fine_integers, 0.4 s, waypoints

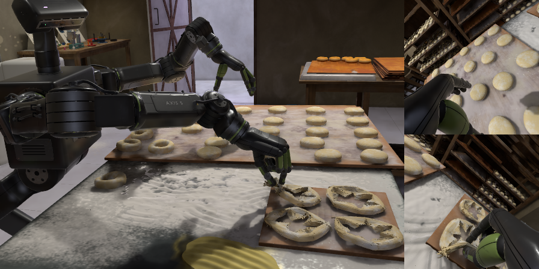R 645 -240 53, 22 -2 -97, 97 -8 22, 0, tips 14 35 124, 16 54 126, 7 44 68, -10 41 61, -21 40 55. L 531 184 165, 0 0 -100, -100 0 0, 96, tips 15 12 123, 21 -106 124, 4 -106 125, -13 -107 122, -28 -104 102. Base. Camera 581 -1096 439, -11 95 -31, 99 11 -4
64547,-23974,5302,21807,20134,2317,0,1442,3461,12443,1621,5428,12566,662,4420,6801,-1030,4072,6071,-2131,4004,5517,53067,18402,16498,22216,-22196,-39,9600,1511,1198,12309,2108,-10566,12423,401,-10620,12530,-1252,-10689,12155,-2813,-10438,10221,0,0,0

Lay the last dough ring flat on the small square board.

64053,-23871,2678,22145,20427,1856,46,1490,3361,12393,1575,5707,12509,663,4320,7101,-1030,4072,6221,-2131,3954,5666,53061,18392,16553,22213,-22198,-39,9600,1511,1198,12310,2108,-10567,12423,401,-10621,12530,-1252,-10689,12155,-2813,-10439,10221,2,4,-1
